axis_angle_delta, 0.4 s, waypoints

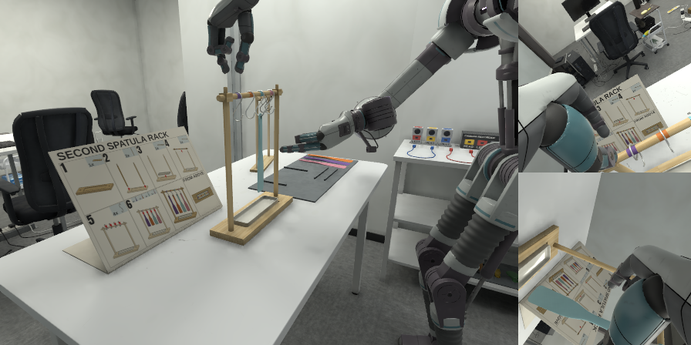R 559 232 234, 94 -21 -26, 21 98 -4, 73, tips 22 -5 153, 22 124 154, 8 54 93. L 695 376 449, 0 0 -100, -98 19 0, 7, tips 22 -38 153, 24 -77 155, 8 -54 93. Base. Camera 420 1089 420, 27 -91 -30, -96 -28 -1

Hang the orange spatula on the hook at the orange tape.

right position: -1.9 -9.5 -1.6; rotation: -0.01 0.99 -0.11 14.1; gripper: 5.0; thumb: 0.0 1.6 -0.1; index: 0.0 -1.7 0.0; middle: 0.0 -0.1 0.1
left position: 0.0 -0.1 0.1; rotation: 1.00 -0.04 -0.01 0.1; gripper: 0.6; thumb: 0.0 0.0 0.0; index: 0.0 0.0 0.0; middle: 0.0 -0.1 -0.1
base: 0.0 0.0 0.0
